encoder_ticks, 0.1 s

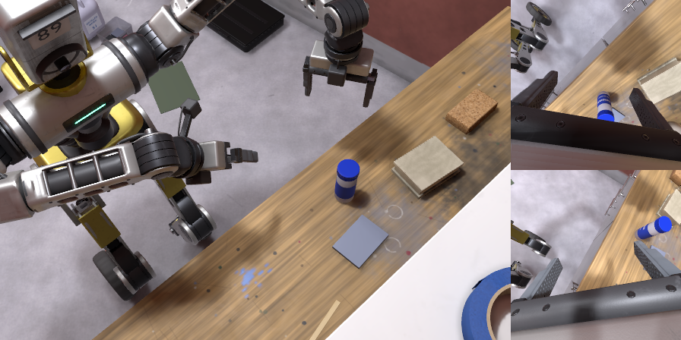R joints 126 10 -104 81 -32 59 -75, 404 129 192, -9 60 -80, 71 59 37, 110. L joints -25 130 31 80 125 -95 -47, 433 403 181, 0 0 -100, 85 53 0, 110. Torso joints 325. Camera 874 -131 1006, -43 30 -85, 65 75 -6
3481,2159,864,2971,1679,2714,1190,110,1762,3530,2398,2961,3475,964,1518,110,325

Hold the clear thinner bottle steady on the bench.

3443,2181,836,3033,1680,2511,1314,110,1680,3571,2462,2902,3479,967,1300,110,325
